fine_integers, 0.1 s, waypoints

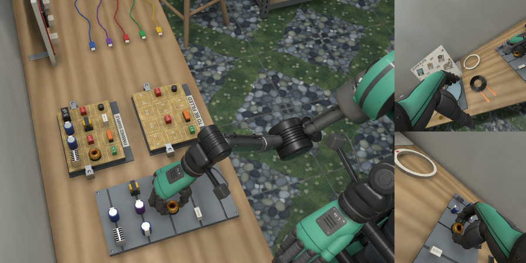R 621 -279 71, 0 0 -100, 98 -19 0, 25, tips 15 26 125, 24 65 125, 6 66 126, -10 41 59, -21 40 54. L 491 10 278, 0 0 -100, -100 0 0, 96, tips 15 12 123, 21 -106 124, 4 -106 125, -13 -107 122, -28 -104 102. Base. Camera 832 210 1104, -29 -51 -81, -87 49 1
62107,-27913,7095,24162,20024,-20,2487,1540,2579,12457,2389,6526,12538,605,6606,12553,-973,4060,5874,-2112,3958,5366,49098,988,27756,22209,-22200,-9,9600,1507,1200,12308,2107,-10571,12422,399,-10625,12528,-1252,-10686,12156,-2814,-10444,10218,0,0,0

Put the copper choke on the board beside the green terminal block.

57664,-36220,7498,24180,20035,-61,1024,1643,4059,12112,2273,5786,12348,588,5748,12261,-972,4163,5664,-2117,4072,5149,49064,973,27755,22215,-22202,-10,9600,1507,1200,12309,2107,-10571,12422,399,-10625,12528,-1252,-10686,12156,-2814,-10444,10218,-5,7,0
